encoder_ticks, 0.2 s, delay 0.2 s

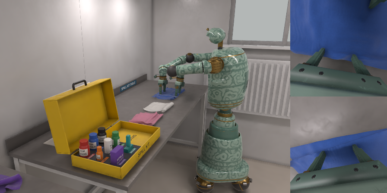R joints 99 -8 -118 48 -94 82 -150, 572 29 14, 0 1 -100, -1 -100 -1, 86. L joints 91 18 -100 109 100 -97 123, 423 30 16, 13 0 -99, 1 -100 0, 85. Torso joints 290. Base. Camera -260 2138 667, 41 -86 -30, -90 -43 -1
3178,1955,702,2593,983,2978,337,86,3078,2256,906,3283,3185,944,3452,85,290,0,0,2048

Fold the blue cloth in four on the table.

3173,1957,704,2593,984,2971,337,83,3076,2253,903,3279,3185,943,3452,86,289,0,0,2048
